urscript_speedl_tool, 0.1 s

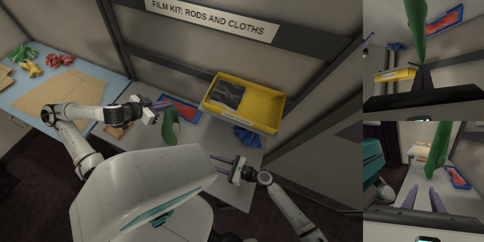R 141 838 238, -80 42 43, 47 0 88, 39. L -61 595 421, 63 56 55, -66 0 75, 2. Base. Camera 973, -1 87 49, 100 1 0

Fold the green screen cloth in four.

speedl(in_tool([0.000, 0.000, 0.000, 0.00, 0.00, 0.00]), a=5) # right
rq_move(177) # right
speedl(in_tool([0.000, 0.000, 0.000, 0.00, 0.00, 0.00]), a=5) # left
rq_move(254) # left
set_base([0.000, 0.000, 0.00])
